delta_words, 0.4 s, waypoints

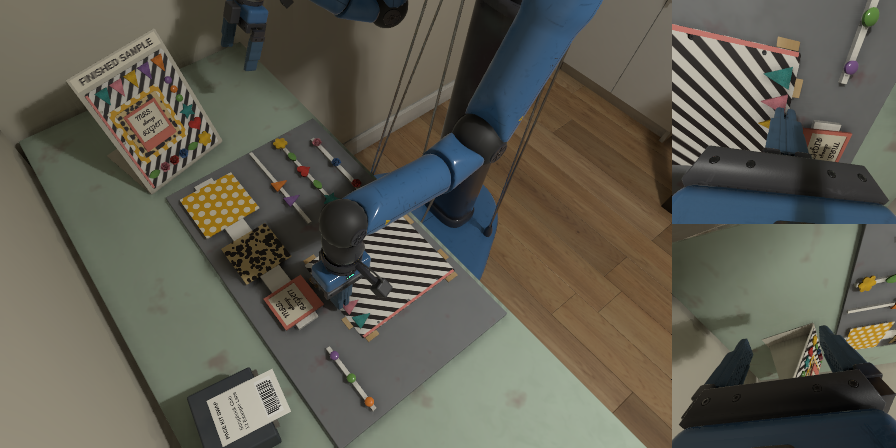R -225 738 934, -30 93 -22, 59 0 -81, 94. L 4 860 380, -2 99 -12, -80 -9 -59, 4. Base. Camera 1692, 0 84 54, 100 0 0

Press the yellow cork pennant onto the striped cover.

R right 0 L down 6 open 3 B500500500
